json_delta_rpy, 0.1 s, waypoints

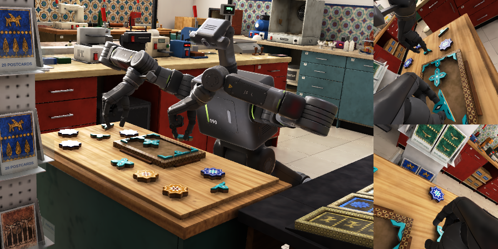R 555 -108 78, 0 1 -100, 96 -28 0, 16, tips 15 25 125, 15 69 126, 6 43 74, -10 40 66, -22 39 60. L 468 114 81, 0 0 -100, -39 92 0, 7, tips 16 -31 124, 16 -60 125, 6 -45 63, -10 -42 56, -22 -42 51. Base. Camera 1459 1096 489, -69 -67 -26, -71 70 7

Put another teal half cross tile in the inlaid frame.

{"right": {"position": {"x": 16.1, "y": -35.2, "z": -12.2}, "rotation": {"roll": -0.7, "pitch": 0.3, "yaw": -17.5}, "thumb": {"thumb_x": -0.1, "thumb_y": -0.6, "thumb_z": 0.1}, "index": {"index_x": -0.2, "index_y": 0.4, "index_z": 0.0}, "middle": {"middle_x": -0.1, "middle_y": 0.1, "middle_z": 0.6}, "ring": {"ring_x": 0.0, "ring_y": 0.3, "ring_z": 0.4}, "little": {"little_x": 0.3, "little_y": -0.2, "little_z": 0.3}}, "left": {"position": {"x": -16.4, "y": -20.5, "z": -7.1}, "rotation": {"roll": 0.0, "pitch": 0.1, "yaw": -15.5}, "grip": 0.00, "thumb": {"thumb_x": 1.8, "thumb_y": -15.0, "thumb_z": -4.3}, "index": {"index_x": 3.0, "index_y": 14.8, "index_z": -5.0}, "middle": {"middle_x": -0.1, "middle_y": 0.0, "middle_z": 0.0}, "ring": {"ring_x": -0.8, "ring_y": -0.7, "ring_z": -0.7}, "little": {"little_x": 0.3, "little_y": 0.0, "little_z": -0.2}}, "base": {"forward": 0.0, "left": -0.2, "turn_left": 0.0}}
